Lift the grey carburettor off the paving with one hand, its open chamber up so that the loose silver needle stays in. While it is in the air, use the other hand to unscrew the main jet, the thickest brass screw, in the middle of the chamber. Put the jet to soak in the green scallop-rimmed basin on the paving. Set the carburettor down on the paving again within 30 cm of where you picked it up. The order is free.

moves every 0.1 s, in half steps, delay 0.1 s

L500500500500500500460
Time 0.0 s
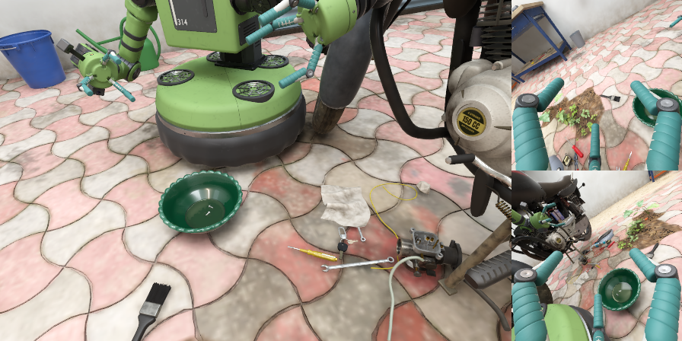C541 R411565413565507424424501435102e369591520 L502534363414529459457500590102e512469417

L500500496502496499460
L503502490504488500460
L505502481508478499468
L509500473513468499500
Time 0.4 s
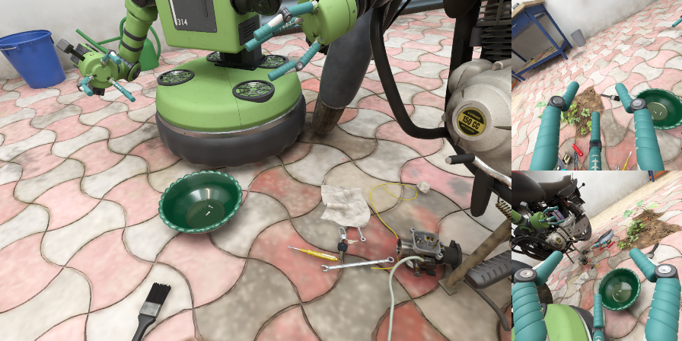C541 R411565413565507424424501435102e369591520 L502534362415530457455499589057e511469417

L511500466516460498500
L510498460518454497500
L510496458519452499500
L511494455521450498500
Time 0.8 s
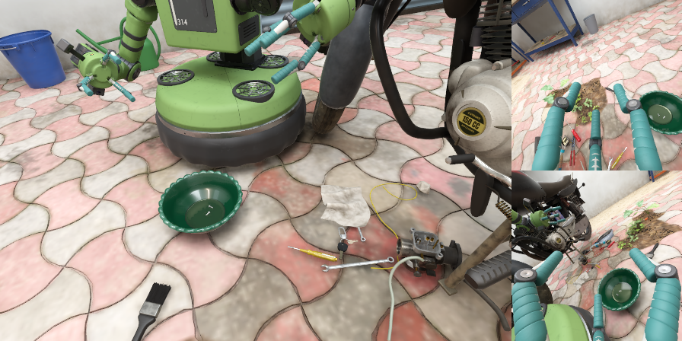C541 R411565413565507424424501435102e369591520 L503534357425534443438492578057e506467419

L513494454521450498500
L513494454521450498500
L513494454521450498500
L512494453521450498500e429502523
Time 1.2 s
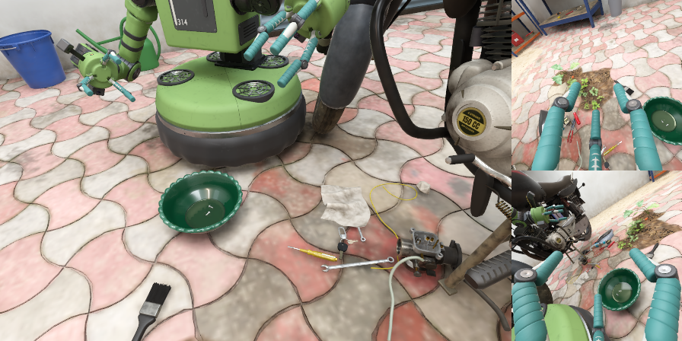C541 R411565413565507424424501435102e369591520 L505534350442542430420485558057e496466422

L511496451521450498500e429506521
L511498451521450498500e432512518
L513502450520450497500e431518511
L515506449520450497500e436522505
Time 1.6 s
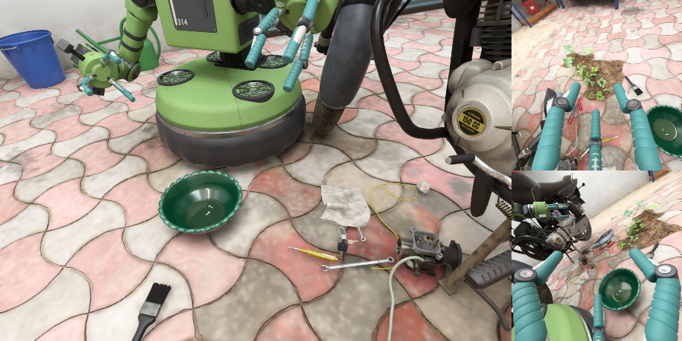C541 R411565413565507424424501435102e369591520 L507533343461551423408481534057e486467425

L517510449520450497500
L518516446520450497500
L519524448520448497500
L520532447518448497500
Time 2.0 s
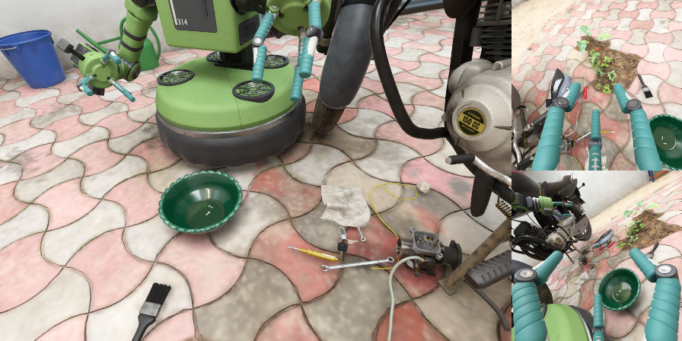C541 R410565413565507424424501435102e369590520 L509535335482560422402480507057e477470425

L523540448516448496500
L527550447515448494500
L530560450513448495500
L533572453510448494500
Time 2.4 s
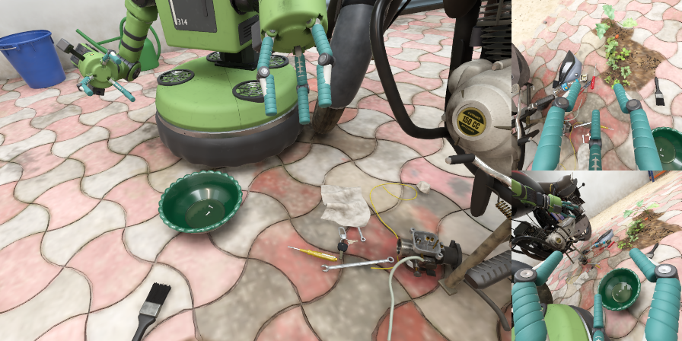C541 R410565413565507424424501435102e369590520 L513541327504567426404483479057e470477421

L539582457509446495500
L543594462506446493500
L549606471502446495500
L552616480500446494500
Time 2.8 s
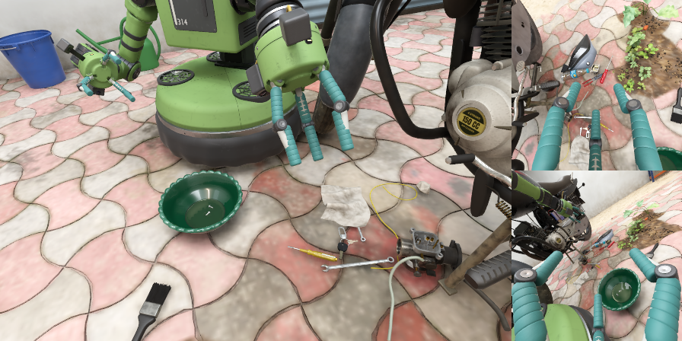C541 R410565413565507424424501435102e369590520 L519553320526571434413488453057e466489413

L558624489496446495500
L559630499493446494500
L564634510490446495500
L567634519487448494500
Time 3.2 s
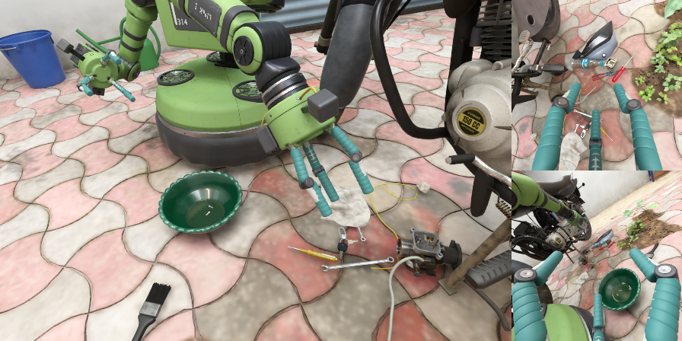C541 R410565413565507424424501435102e369590520 L527572319545569443429489431057e462508405

L570634531485448495500
L571632539483450494500
L571630550479450495500
L572626558477452496500
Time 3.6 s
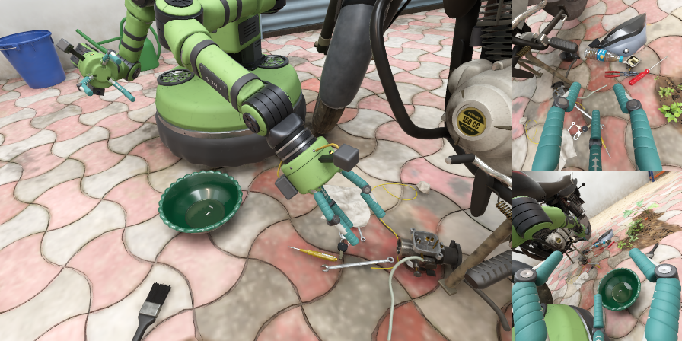C541 R410565413565507424424501435102e369590520 L538592323561564453449486415057e462531402

L574622564475454497500
L576618569475454497500
L575614574473454497500
L578612579473454497500
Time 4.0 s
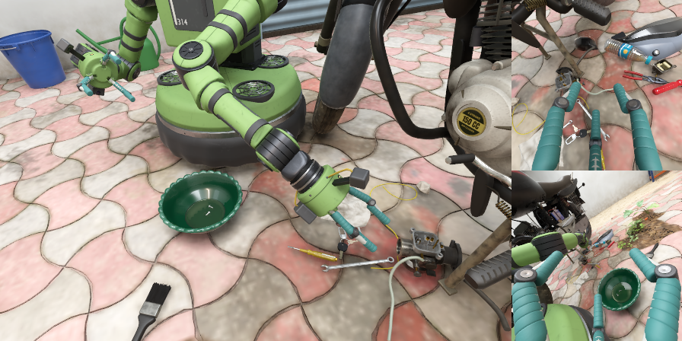C541 R410565413565507424424501435102e369590520 L549610332573557462471476408057e465554406

L573604579473458497500
L569596574473462497500
L559582565477466496500
L549568554480472497500
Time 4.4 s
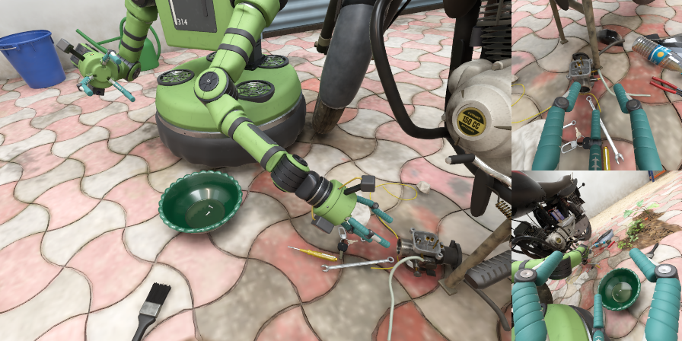C541 R410565413565507424424501435102e369590520 L560626344581552471491463407057e472572412

L534546538486480497500
L521526522
L511512511
hold
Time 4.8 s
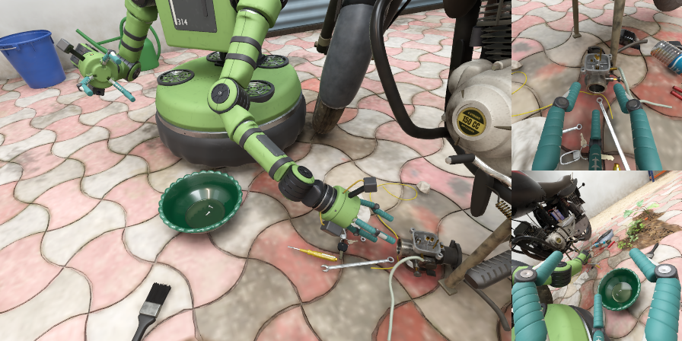C541 R411565413565507424424501435102e369590520 L565633349584548476500457410057e478580416

hold
hold
L511514496
L522528491
L535542486499498503500
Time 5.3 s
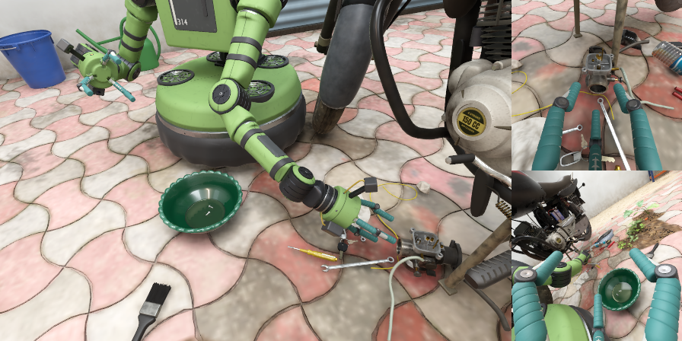C541 R411565413565507424424501435102e369590520 L565634350584548476500456410057e479581416

L543548484
L546542485
L542536486500500500500
L537528490
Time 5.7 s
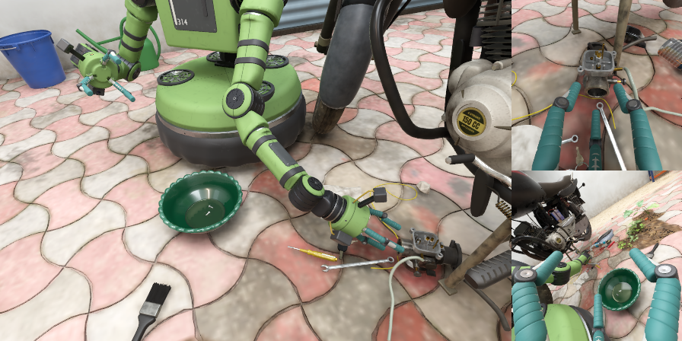C541 R410565413565507424424501435102e369590520 L571640347584549477501456410057e489583414

L531522492
L528516494
L521512494
L516508496
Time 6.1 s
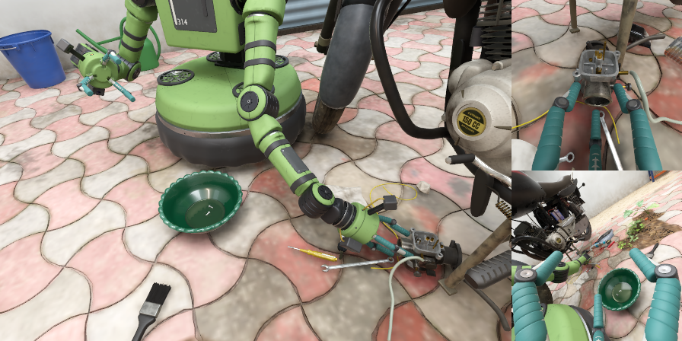C541 R411565413565507424424501435102e369590520 L576644346584549477501456410057e498584413

hold
hold
L502502499500500500460
L500502500500500500460
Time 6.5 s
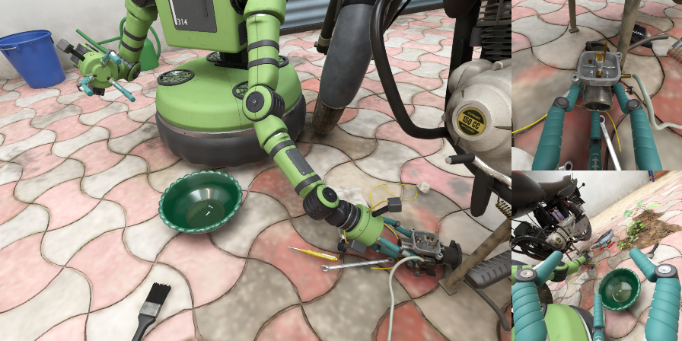C541 R411565413565507424424501435102e369590520 L578645346584549477501456410057e500584413

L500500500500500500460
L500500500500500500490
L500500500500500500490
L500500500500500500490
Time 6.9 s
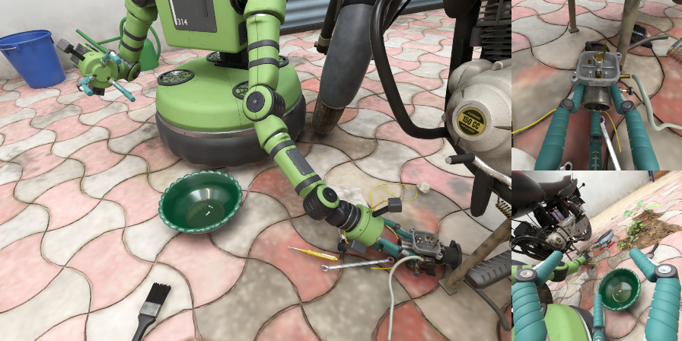C541 R411565413565507424424501435102e369590520 L578645345584549477501456410046e501584413

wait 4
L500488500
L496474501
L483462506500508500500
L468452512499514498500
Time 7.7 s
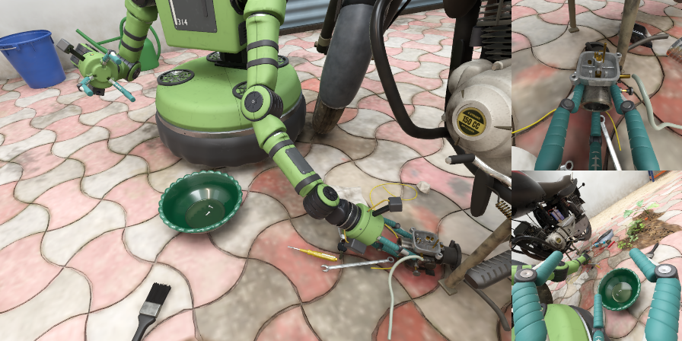C541 R411565413565507424424501435102e369590520 L578644346584550477501456410046e499584413

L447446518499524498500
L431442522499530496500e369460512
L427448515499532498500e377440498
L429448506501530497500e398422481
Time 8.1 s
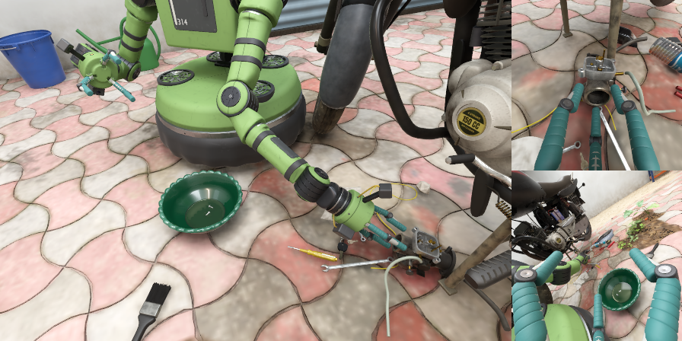C541 R411565413565507424424501435102e369590520 L570636347580549466490455411048e484581414

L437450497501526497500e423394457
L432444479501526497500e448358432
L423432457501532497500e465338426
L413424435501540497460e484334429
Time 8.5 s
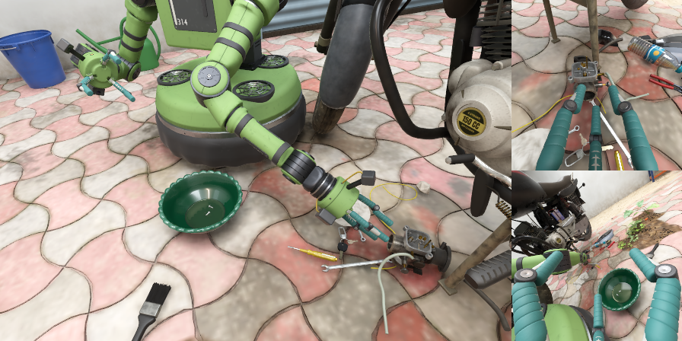C541 R411565413565507424424501435102e369590520 L561628347575548455477456413036e470567409

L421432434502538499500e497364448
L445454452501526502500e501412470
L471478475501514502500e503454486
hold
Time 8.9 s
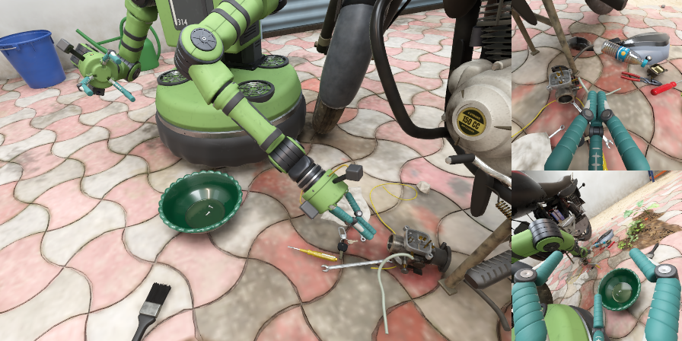C541 R410565413565507424424501435102e369591520 L550618338567548443462456418002e468546400

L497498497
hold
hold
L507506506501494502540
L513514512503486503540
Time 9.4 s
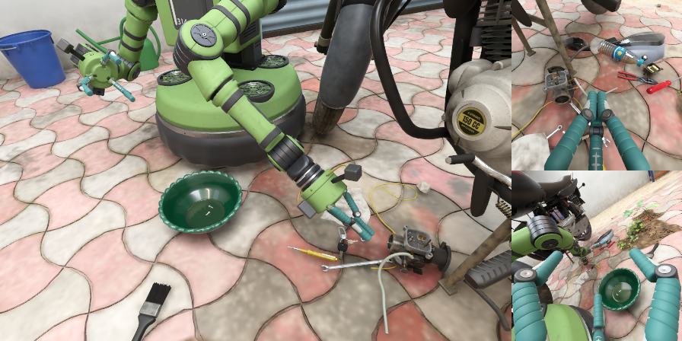C541 R410565413565507424424501435102e369590520 L549618337566548442461456419002e469543400

L526526522504478505540
L536538531507472506540
L546550542505468509540
L551558549506464510540
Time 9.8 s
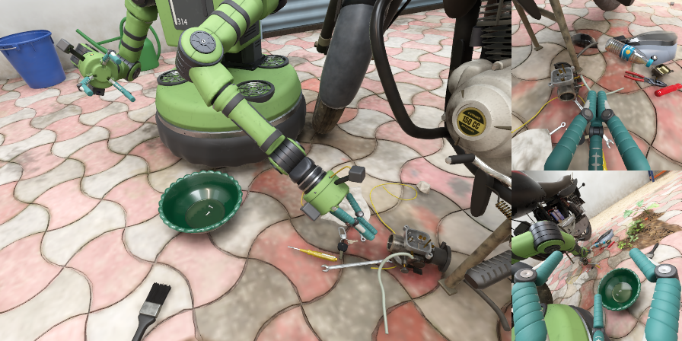C541 R411565413565507424424501435102e369590520 L552621340570551449469457415009e468548401

L549560550506464510527
L545554545505468509500
L535544536505472507500
L528532528504478505500
